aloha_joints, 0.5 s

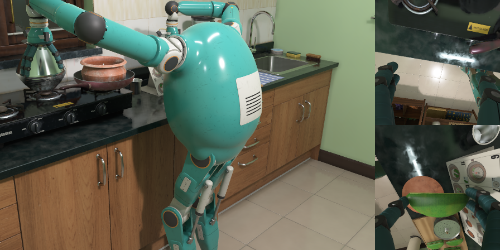R joints 92 85 -67 119 105 -92 78, 390 -281 220, 0 0 -100, 92 -38 0, 96, tips 0 -57 146, 12 55 147, -12 56 147. L joints 36 112 -13 96 -67 99 -79, 353 508 298, 0 0 -100, 0 -100 0, 126, tips 0 75 145, 12 -74 147, -12 -74 147. Torso joints 474. Base. Camera -912 1399 661, 54 -76 -36, -81 -59 3
[0.620, 1.956, -0.228, 1.678, -1.174, 1.725, -1.374, 1.00, 0.000, 0.075, 0.145, 0.012, -0.074, 0.147, -0.012, -0.074, 0.147, 1.606, 1.490, -1.167, 2.076, 1.832, -1.600, 1.359, 0.76, 0.000, -0.057, 0.146, 0.012, 0.055, 0.147, -0.012, 0.056, 0.147, 0.474, 0.000, 0.000, 0.000]

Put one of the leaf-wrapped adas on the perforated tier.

[0.618, 1.956, -0.228, 1.678, -1.173, 1.723, -1.376, 1.00, 0.000, 0.075, 0.145, 0.012, -0.074, 0.147, -0.012, -0.074, 0.147, 1.810, 1.076, -1.182, 1.897, 1.866, -1.689, 1.742, 0.64, 0.000, -0.048, 0.146, 0.012, 0.047, 0.148, -0.012, 0.048, 0.147, 0.474, 0.000, 0.000, 0.000]
